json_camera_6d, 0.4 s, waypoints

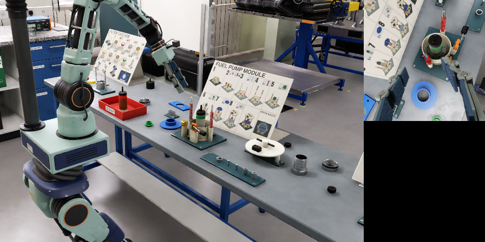R -1 -152 1665, 50 84 23, -21 38 -90, 68. Base. Camera 725, 2 -92 -39
{"arm": {"position": [-0.001, -0.152, 1.665], "rotation": [0.842, -0.397, -0.366, -0.214, 0.378, -0.901], "gripper": 0.068}, "base": [0.000, 0.000, 0.000]}

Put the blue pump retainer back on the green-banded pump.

{"arm": {"position": [-0.075, -0.095, 1.745], "rotation": [0.862, -0.473, -0.180, 0.020, 0.388, -0.921], "gripper": 0.072}, "base": [0.000, 0.000, 0.000]}
